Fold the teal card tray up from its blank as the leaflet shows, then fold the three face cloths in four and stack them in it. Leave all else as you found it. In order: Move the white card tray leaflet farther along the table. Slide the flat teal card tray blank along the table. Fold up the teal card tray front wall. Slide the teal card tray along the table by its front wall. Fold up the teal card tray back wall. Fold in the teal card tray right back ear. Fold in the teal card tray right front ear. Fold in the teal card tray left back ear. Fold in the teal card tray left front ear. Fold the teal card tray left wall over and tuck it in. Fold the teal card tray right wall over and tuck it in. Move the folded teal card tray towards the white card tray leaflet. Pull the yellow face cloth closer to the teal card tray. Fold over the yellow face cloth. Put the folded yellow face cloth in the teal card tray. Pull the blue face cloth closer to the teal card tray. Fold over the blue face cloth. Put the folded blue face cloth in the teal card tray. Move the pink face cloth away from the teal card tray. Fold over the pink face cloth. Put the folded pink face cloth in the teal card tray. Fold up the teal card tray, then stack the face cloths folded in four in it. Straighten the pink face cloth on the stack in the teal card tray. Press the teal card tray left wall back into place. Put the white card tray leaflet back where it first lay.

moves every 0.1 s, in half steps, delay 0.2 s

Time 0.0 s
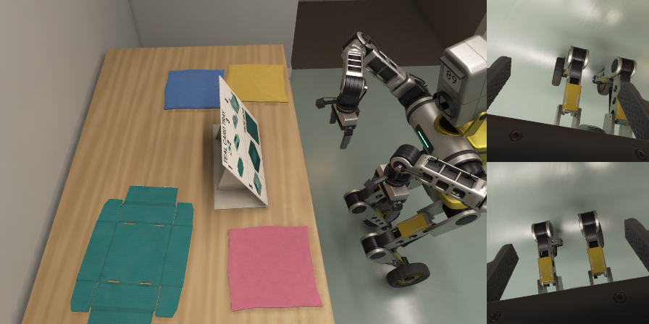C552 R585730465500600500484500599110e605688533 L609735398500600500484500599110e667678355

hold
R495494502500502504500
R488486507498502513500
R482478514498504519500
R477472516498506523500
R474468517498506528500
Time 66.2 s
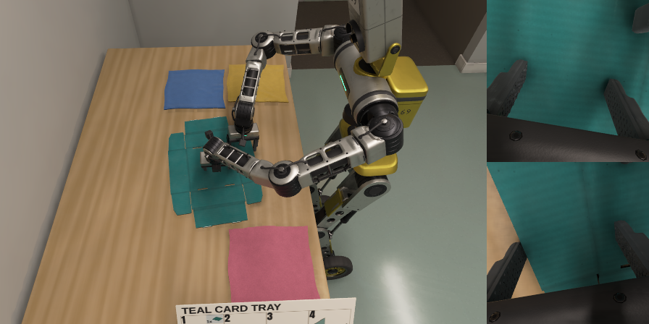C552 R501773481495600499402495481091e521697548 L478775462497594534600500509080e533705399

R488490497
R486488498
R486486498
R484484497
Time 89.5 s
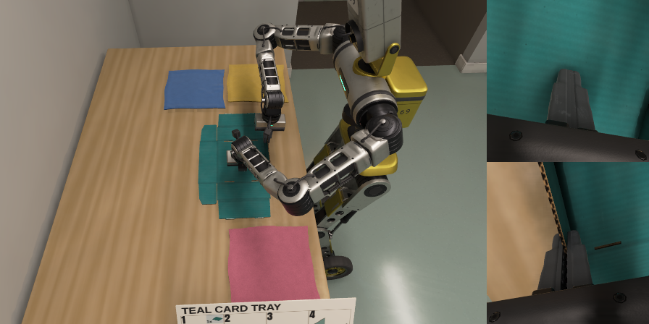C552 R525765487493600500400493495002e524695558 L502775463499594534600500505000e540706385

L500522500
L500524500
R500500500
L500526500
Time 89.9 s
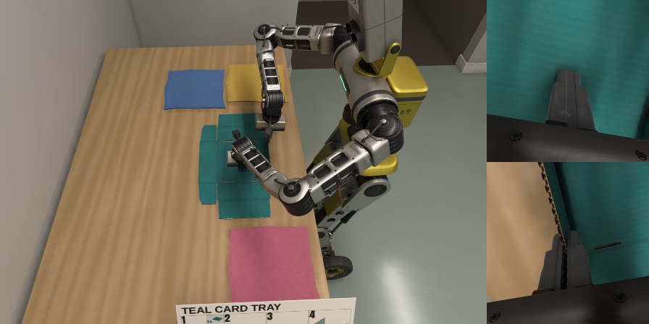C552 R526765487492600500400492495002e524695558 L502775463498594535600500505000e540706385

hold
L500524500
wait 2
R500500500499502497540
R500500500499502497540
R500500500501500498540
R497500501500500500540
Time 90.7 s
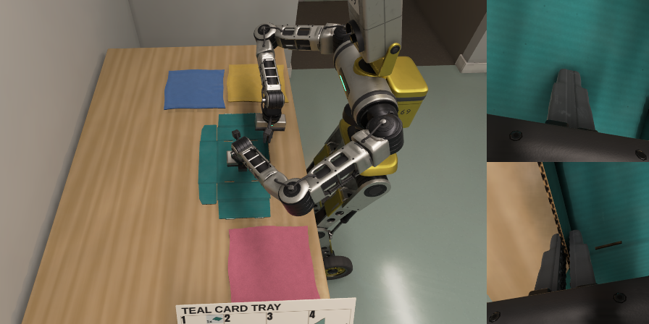C552 R526765487493600499400493495037e524695558 L502775463498594535600500505000e540706385

R496502500500500500540
R497502501500500500515
hold
hold
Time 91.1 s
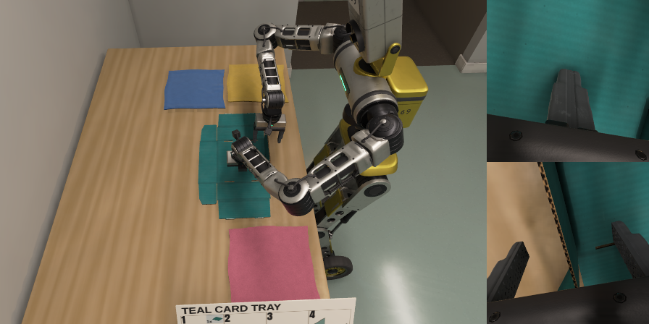C552 R526765487493600500400493495090e524695558 L502775463498594535600500505000e540706385

R496494498
R496480498
R493462501
R482448505
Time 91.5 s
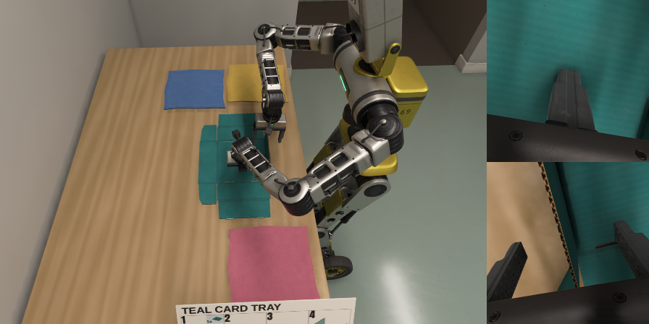C552 R526763487493600500400493495090e524694558 L502775463498594535600500505000e540706385

R463452504500500496500
R440472500499500493500
R423490499500500491500
R416504496502500492500
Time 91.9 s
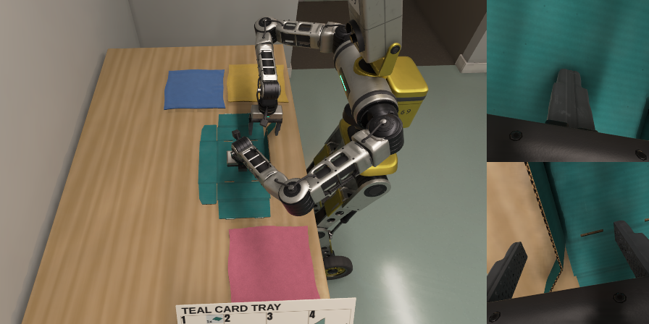C552 R518754488495600499400495495090e524688559 L502775463498594535600500505000e540706385

R415510493502498492500
R418512492500498491500
R417514494499500493500e486500460
R415516493501500494500
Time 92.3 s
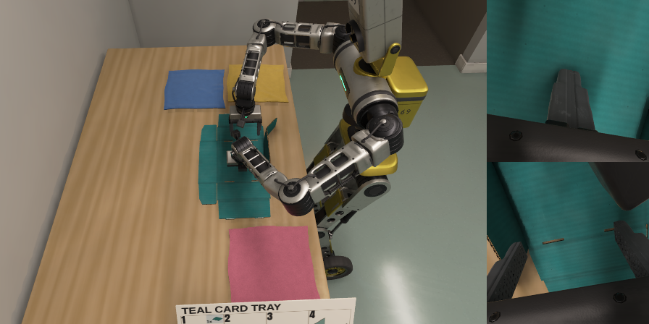C552 R500755486502600500400502494090e521689554 L502775463498594535600500505000e540706385

R415520493500500496500
R419528493499500497500
R421536494
R426546494
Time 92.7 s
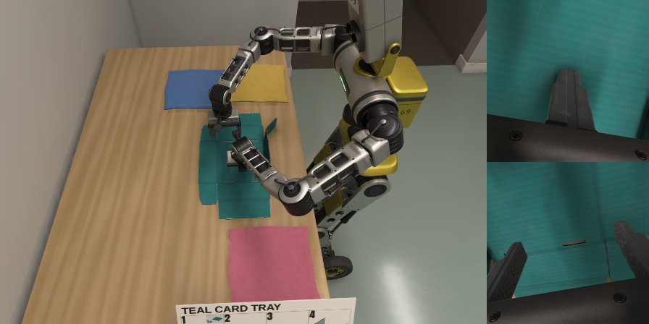C552 R482759484507600500400507494090e519691542 L502775463498594535600500505000e540706385

R443554495
R464558496
R481550498
R491538500
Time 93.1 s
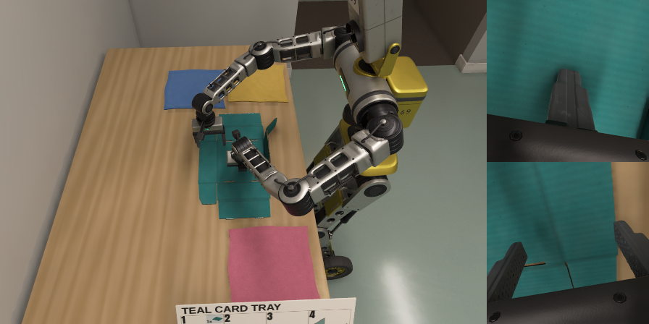C552 R470770483507600500400507494090e519698529 L502775463498594535600500505000e540706385

R496526500
hold
hold
hold
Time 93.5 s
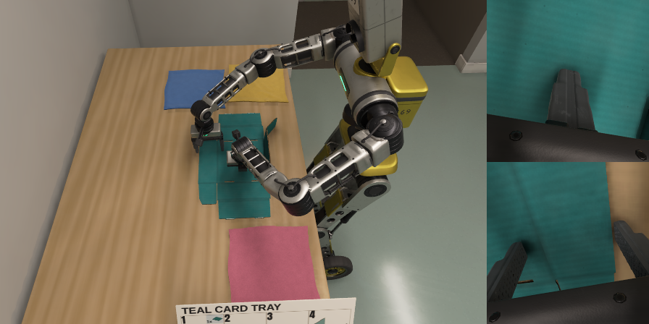C552 R469775483506600500400506494090e520700525 L502775463498594535600500505000e540706385

R497506501
R499510502
R502510501
R504506500
R508504502 L500526500
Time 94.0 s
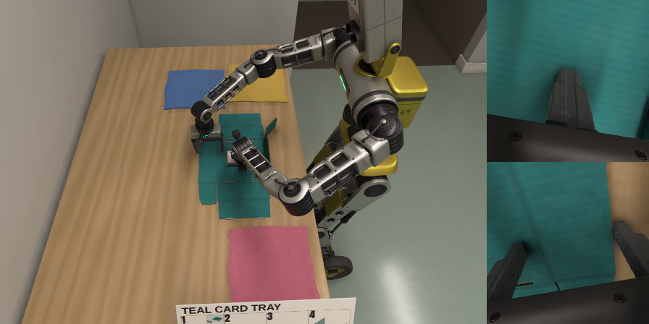C552 R469776483506600500400506494090e520701526 L502775463498594535600500505000e540706385

R509504500
hold
R506504501
hold
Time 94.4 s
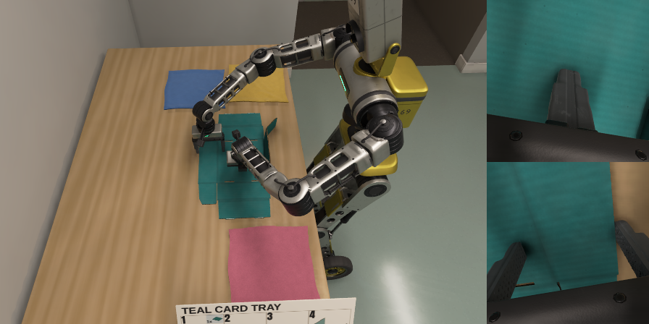C552 R470776483505600500400505494092e520701527 L502775463499594535600500505000e540706385

hold
R506500501
R507494499
R507492499
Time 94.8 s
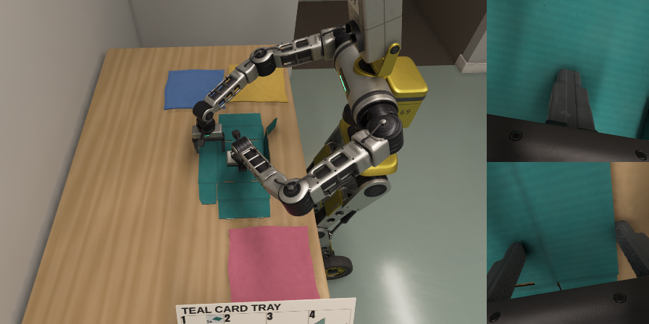C552 R470776483505600500400505494092e520701528 L502775463499594535600500505000e540706385

R507490499
R507488499e495486502
R509484500
R512482499
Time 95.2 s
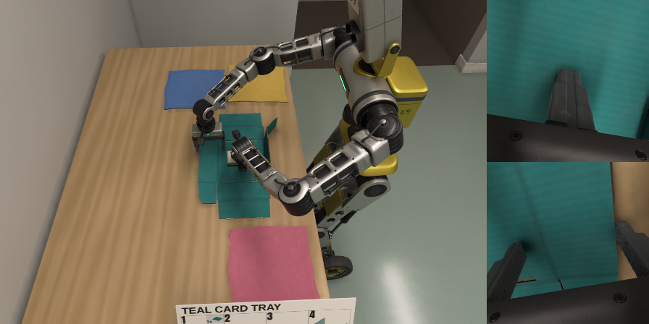C552 R470773483505600500400505495092e519699529 L502775463499594535600500505000e540706385

R512482499
R514482498
R516482499
R519482498
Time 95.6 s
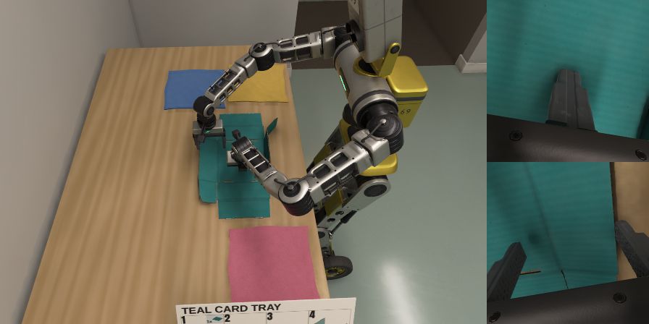C552 R471769483505600500400505495092e519696532 L502775463499594535600500505000e540706385

R521484499
R516492499
R510500498
hold
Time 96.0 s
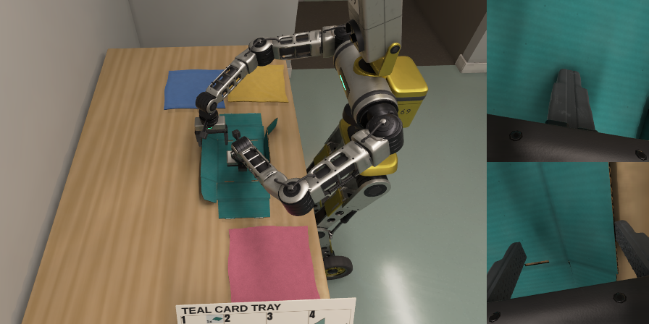C552 R474765484504600500400504495091e519694536 L502775463499594535600500505000e540706385

hold
R491504500501500498500
R483506499
R477510498
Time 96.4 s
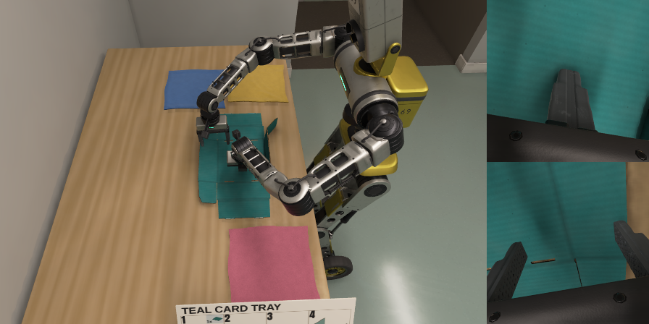C552 R475765483506600500400506494090e519694535 L502775463498594535600500505000e540706385

R473514501
R475522501
R480528500
R489532499
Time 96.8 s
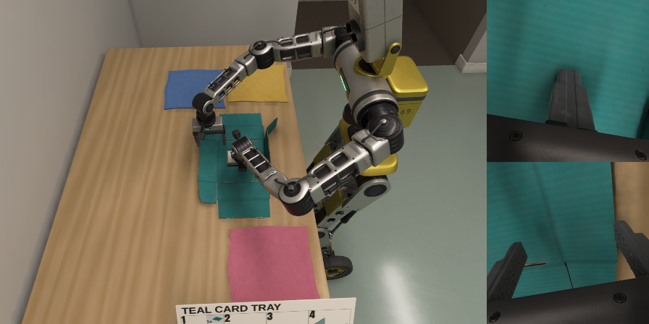C552 R470767483506600500400506494090e519696529 L502775463499594535600500505000e540706385

R496530500
R500526500
R504518500
R511510501
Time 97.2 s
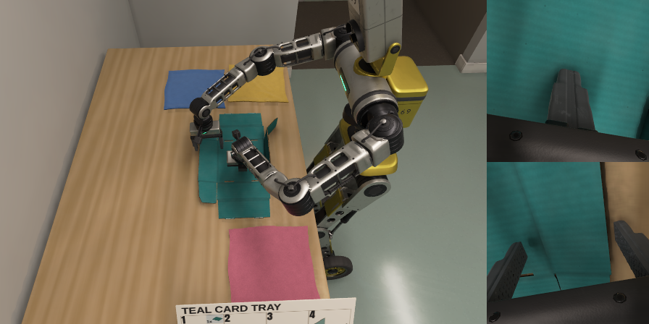C552 R469773483507600500400507494090e520699525 L502775463499594535600500505000e540706385

R514504502
R511498501
R511494501
R511490501
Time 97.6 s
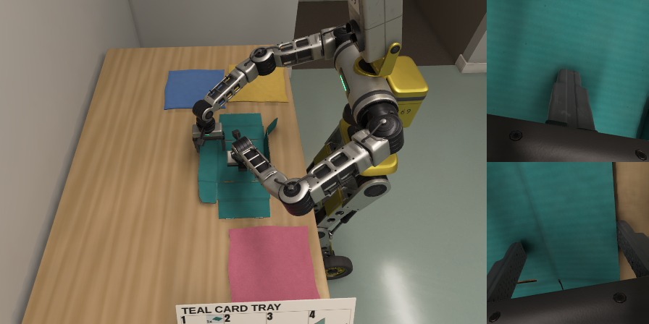C552 R471774483505600500400505494092e520699529 L502775463499594535600500505000e540706385

R513488502
R515488501
R515488501
R520486500e497484516
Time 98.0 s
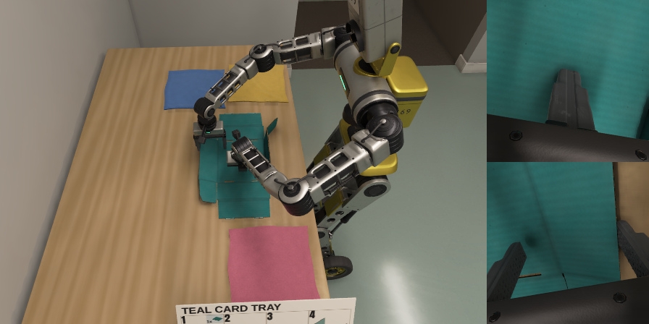C552 R472771483505600500400505494092e519698532 L502775463499594535600500505000e540706385

R522484501
R526482501
R529482500
R530484501
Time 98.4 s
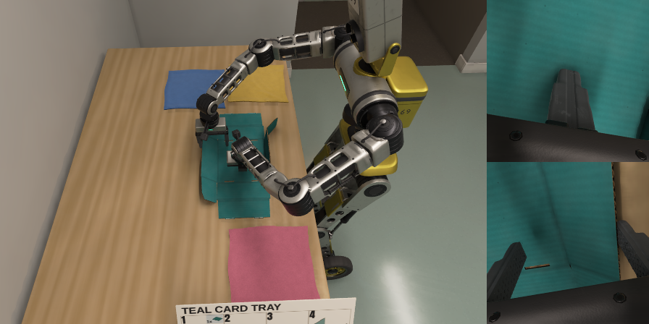C552 R475766483504600500400504495092e519694536 L502775463499594535600500505000e540706385

R532488502
R535490501
R537494502
R537498502
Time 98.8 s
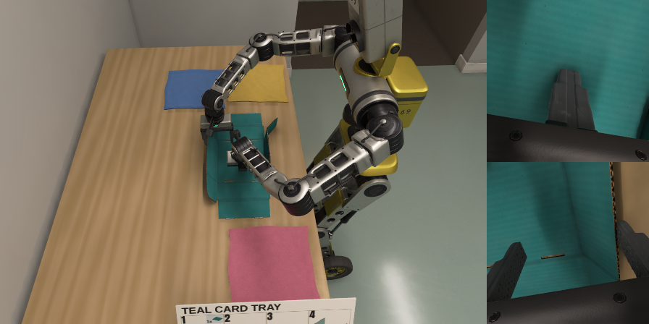C552 R480762484504600500400504495092e519692542 L502775463499594535600500505000e540706385

R535502501
R532504502
R532508502
R530512501
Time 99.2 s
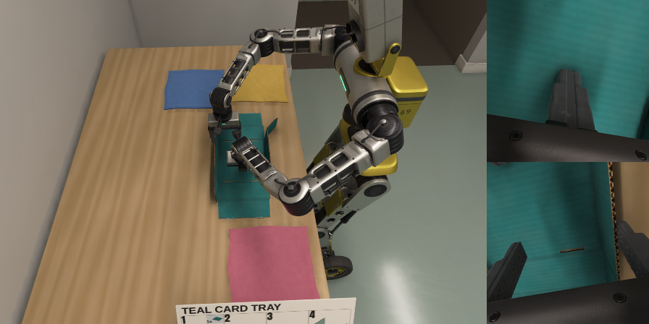C552 R488760484505600500400505495091e520692546 L502775463499594535600500505000e540706385

R528516502
R528518502
R526522501
R523524502
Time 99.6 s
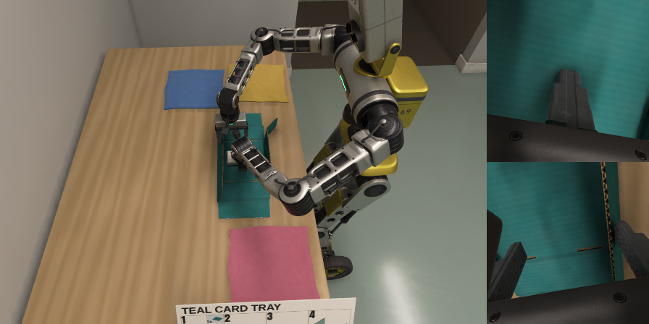C552 R494762484505600500400505495091e521693549 L502775463498594535600500505000e540706385

R522526501e503506504
R514522502
R508518502
hold
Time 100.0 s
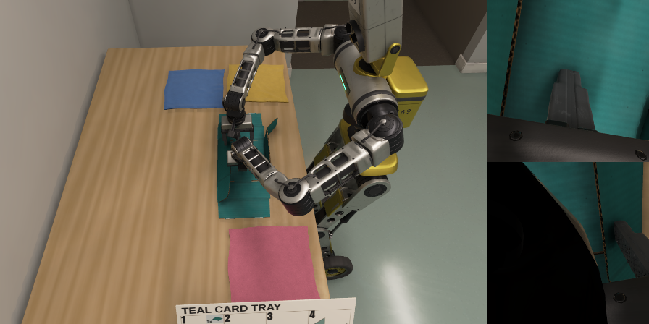C552 R499765484505600500400505495091e521694550 L502775463498594535600500505000e540706385

hold
hold
hold
R504512502
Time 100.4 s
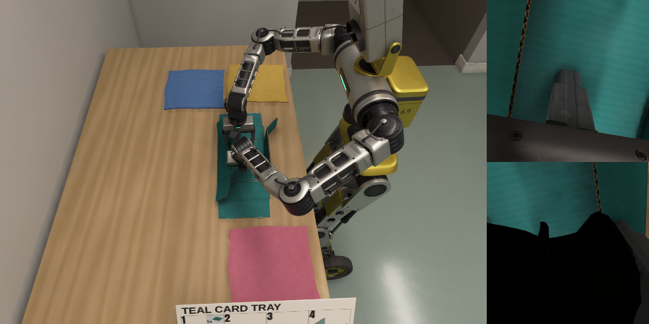C552 R499766484504600500400504495091e521694550 L502775463498594535600500505000e540706385

hold
hold
hold
hold
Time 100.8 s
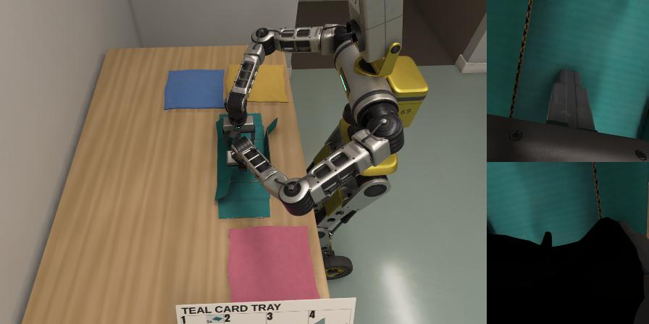C552 R499766484504600500400504495091e521694550 L502775463498594535600500505000e540706385

hold
R505514503
R508518502
R508522502
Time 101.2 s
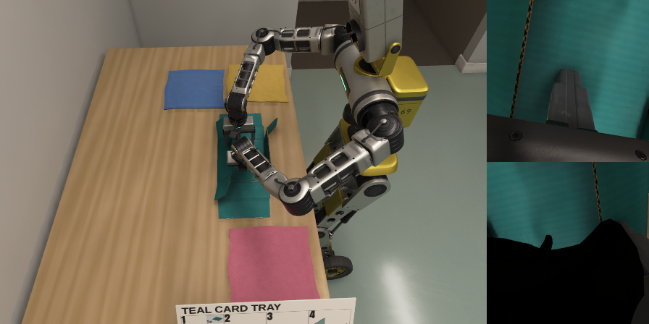C552 R499766484504600500400504495091e521694550 L502775463498594535600500505000e540706385

R508522502
R508522502
hold
hold
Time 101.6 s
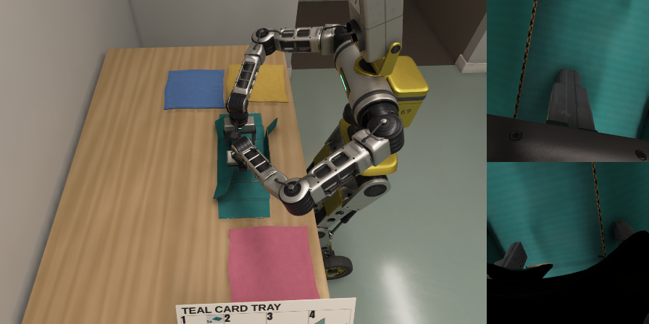C552 R500767484503600500400503495091e521695550 L502775463498594535600500505000e540706385

hold
hold
hold
hold
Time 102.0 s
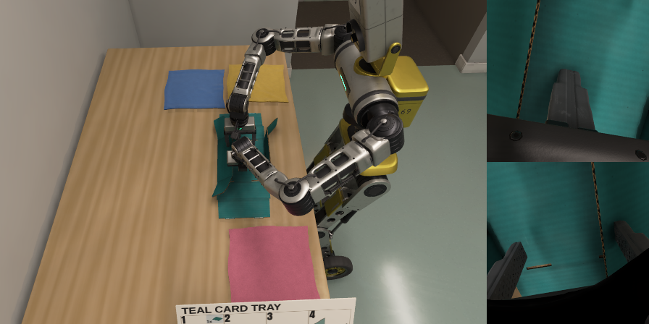C552 R500767484503600500400503495091e521695550 L502775463498594535600500505000e540706385

R504514502
R495502502
R484488501
R473480501
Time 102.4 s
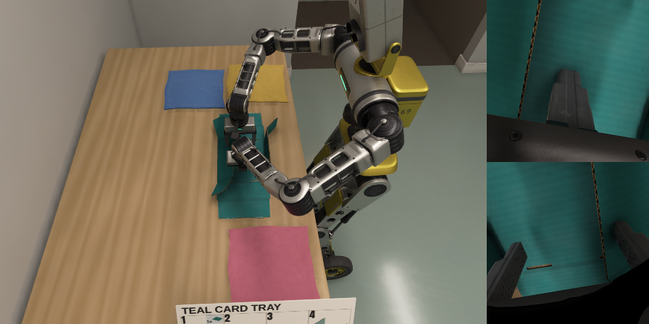C552 R500767484504600500400504495091e521695550 L502775463498594535600500505000e540706385

R467478500
R463480498
R463486498
R465486499
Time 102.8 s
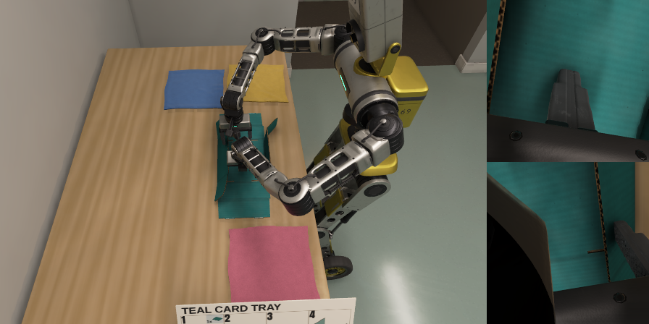C552 R495762484506600500400506494091e520692548 L502775463498594535600500505000e540706385

R466482502
R456478504
R447476510
R446484525500500504500
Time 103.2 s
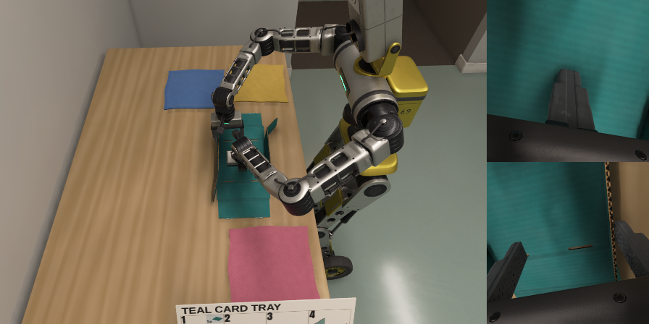C552 R487758484506600500400506494090e519691545 L502775463498594535600500505000e540706385

R450494541499500506500e499490511
R457500553499500506500e502486523
R467502555500500504500e506492529
R478502547500502504500
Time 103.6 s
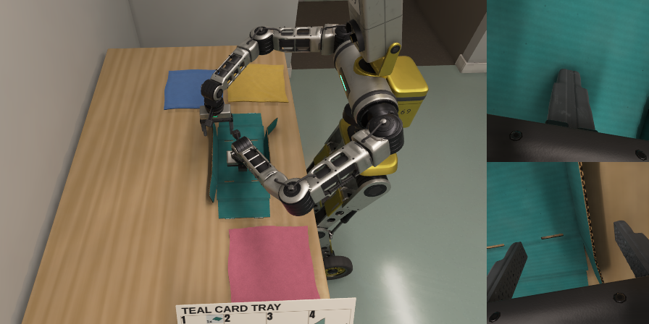C552 R476755491503600500400503494090e519688546 L502775463498594535600500505000e540706385

R486502533
R491502518
hold
hold
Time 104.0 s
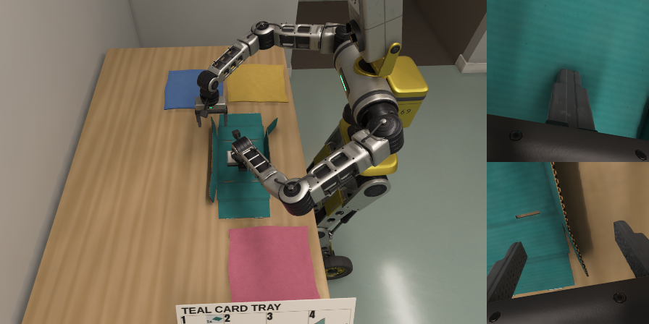C552 R472755500501600500400501495090e521688551 L502775463498594535600500505000e540706385

R498504499
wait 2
R489502508500500500460
R480502519500500500460
R470504530500500500460
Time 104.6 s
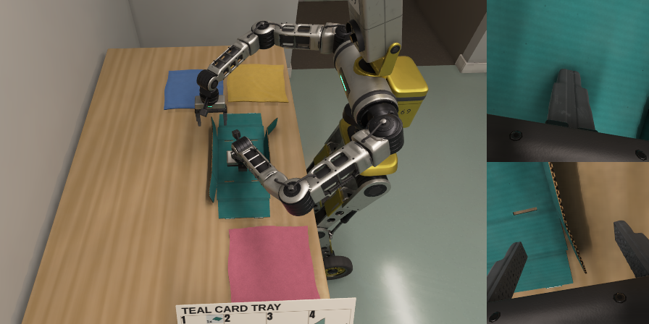C552 R472755500501600500400501495090e521688551 L502775463498594535600500505000e540706385

R466506535500498500460
R466508535500498500460
R468516529500500500483
R481534517
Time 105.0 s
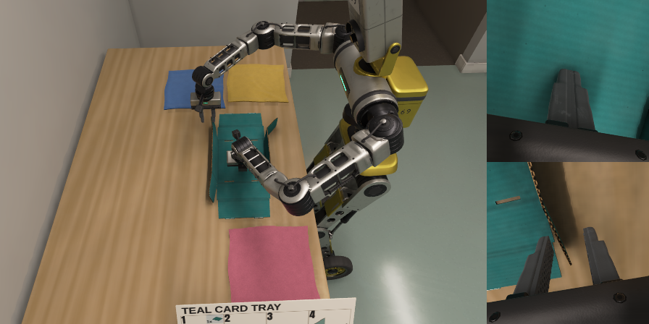C552 R466755507500600500400500494004e521689551 L502775463498594535600500505000e540706385

R493550506
R497556501
R500554500
R502544501
